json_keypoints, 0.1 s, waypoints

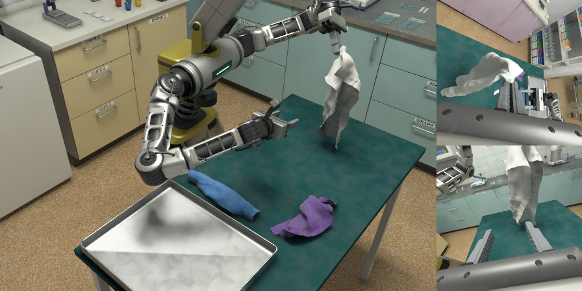R 399 -53 222, 8 96 -26, 100 -8 0, 61. L 450 162 390, 53 -55 -64, -21 -82 53, 3. Base. Camera 881 -1111 1003, -45 64 -62, 81 58 1
{"right": {"points": [389.0, -168.3, 253.5, 358.4, -49.4, 222.5, 439.2, -56.3, 222.3]}, "left": {"points": [386.4, 228.8, 467.0, 447.3, 153.1, 395.6, 452.1, 171.7, 383.6]}, "base": [0.0, 0.0, 0.000]}

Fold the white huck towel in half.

{"right": {"points": [388.4, -168.3, 253.1, 358.3, -49.3, 222.0, 439.1, -56.6, 221.4]}, "left": {"points": [387.1, 228.7, 480.2, 447.4, 152.8, 408.6, 452.2, 171.9, 396.1]}, "base": [0.4, 0.0, 0.000]}
